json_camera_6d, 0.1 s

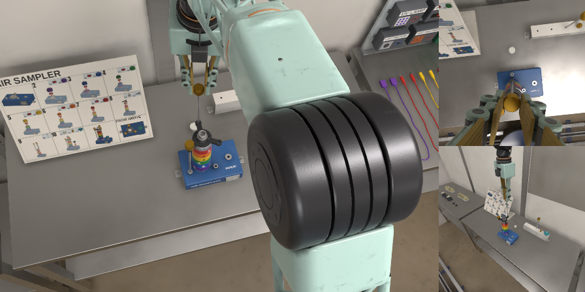R -49 -148 1008, -5 42 90, 100 2 5, 26. Base. Camera 2151, 5 -42 -91
{"arm": {"position": [-0.049, -0.148, 1.008], "rotation": [-0.003, -0.906, 0.423, 0.998, 0.020, 0.051], "gripper": 0.026}, "base": [0.000, 0.000, 0.000]}

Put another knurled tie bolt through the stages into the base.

{"arm": {"position": [-0.052, -0.131, 1.046], "rotation": [-0.003, -0.907, 0.421, 0.998, 0.021, 0.052], "gripper": 0.012}, "base": [0.000, 0.000, 0.000]}
